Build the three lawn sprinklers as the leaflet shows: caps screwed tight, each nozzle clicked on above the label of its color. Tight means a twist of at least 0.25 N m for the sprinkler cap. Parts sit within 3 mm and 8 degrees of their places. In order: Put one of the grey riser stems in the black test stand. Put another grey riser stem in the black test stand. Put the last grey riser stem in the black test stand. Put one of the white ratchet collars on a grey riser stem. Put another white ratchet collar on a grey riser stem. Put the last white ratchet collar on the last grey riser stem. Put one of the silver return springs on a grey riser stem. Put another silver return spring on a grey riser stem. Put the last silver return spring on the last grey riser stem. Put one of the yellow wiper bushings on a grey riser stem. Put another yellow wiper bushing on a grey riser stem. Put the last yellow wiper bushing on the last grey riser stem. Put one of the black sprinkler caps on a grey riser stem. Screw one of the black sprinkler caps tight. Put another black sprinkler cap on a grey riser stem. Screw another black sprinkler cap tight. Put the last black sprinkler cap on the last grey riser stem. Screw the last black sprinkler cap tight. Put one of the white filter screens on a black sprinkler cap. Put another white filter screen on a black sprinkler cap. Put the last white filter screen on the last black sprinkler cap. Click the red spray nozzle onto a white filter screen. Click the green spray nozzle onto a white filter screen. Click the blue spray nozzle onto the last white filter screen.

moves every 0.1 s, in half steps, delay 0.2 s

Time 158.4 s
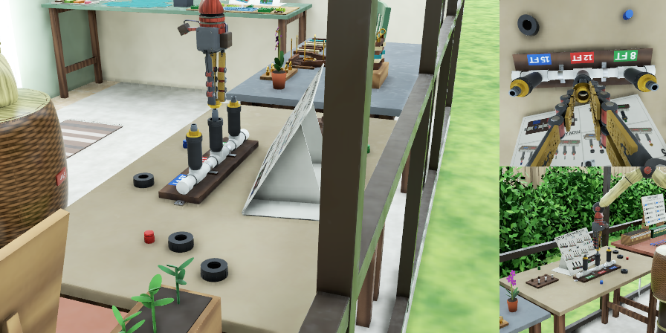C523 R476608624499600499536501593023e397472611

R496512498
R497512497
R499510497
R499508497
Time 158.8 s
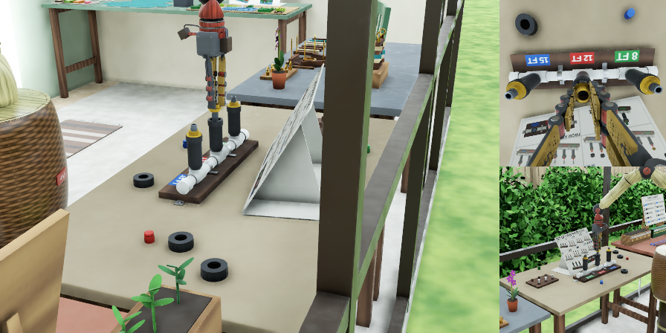C523 R476611624499600499536501593023e399473611

R498508499
hold
hold
hold
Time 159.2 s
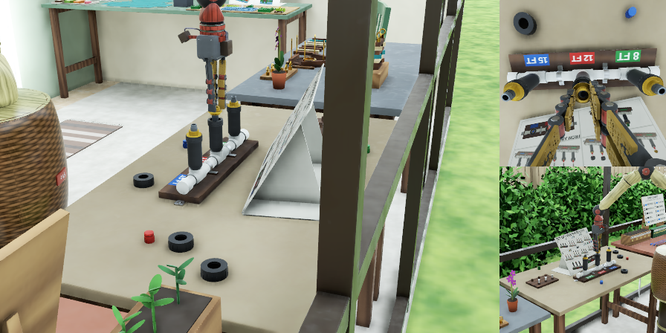C523 R476612624499600499536501593023e399473611

R497508497
R499514497
R499516497
R499514497
R496512498
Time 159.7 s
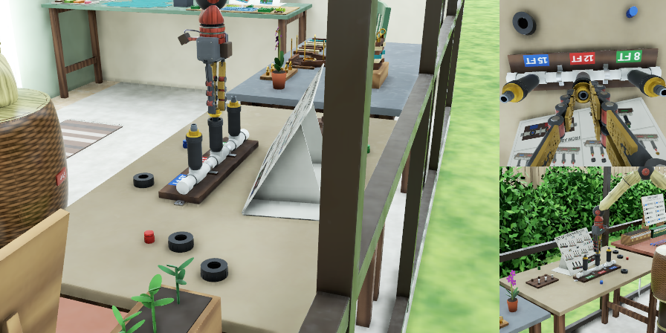C523 R476614624499600500536501593023e400474611

R496508498
R499504497
R501502498
R500500500
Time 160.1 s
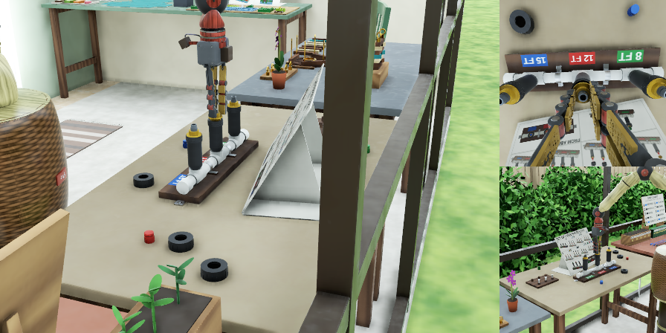C523 R476616624499600500536501593023e401475611

R497500501
R496500500
R494500498
R495500496
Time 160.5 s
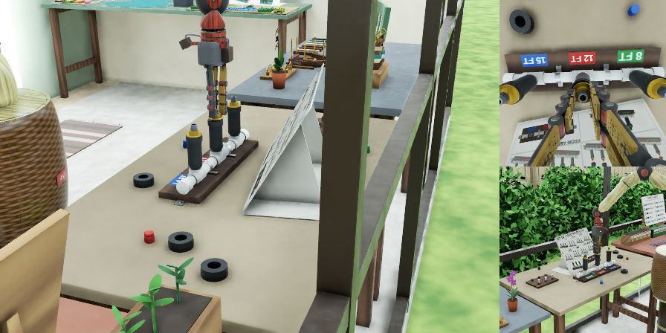C523 R476616624499600499536501593023e401475611

hold
R500500496
R502502496
R500504500
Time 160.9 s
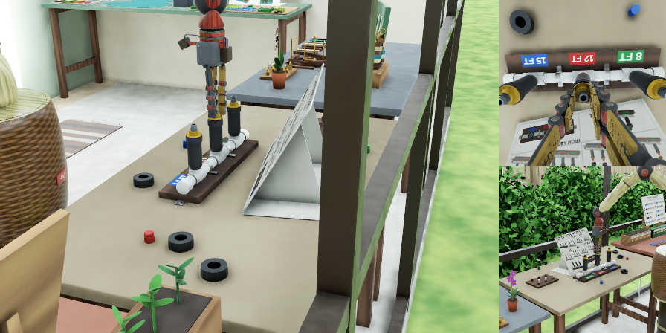C523 R476616624499600500536501593023e401475611

R497504501
hold
R496502498
hold
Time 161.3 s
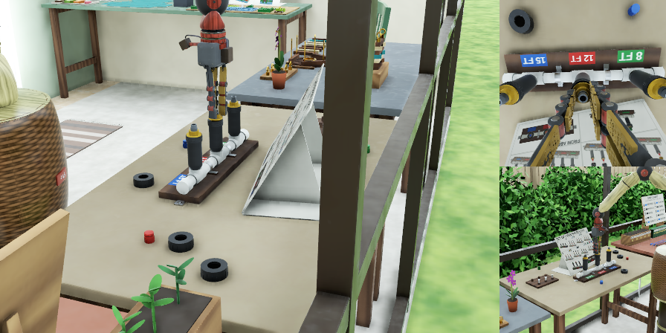C523 R476617624499600499536501593023e402476611

hold
hold
R499504497500498500515
hold
hold
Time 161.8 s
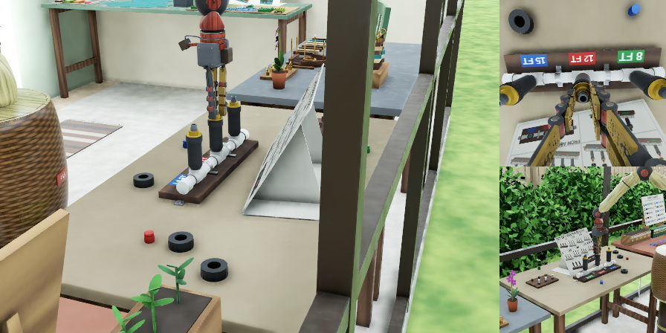C523 R476617624499600500536501593023e402476611

R496500498
hold
hold
hold
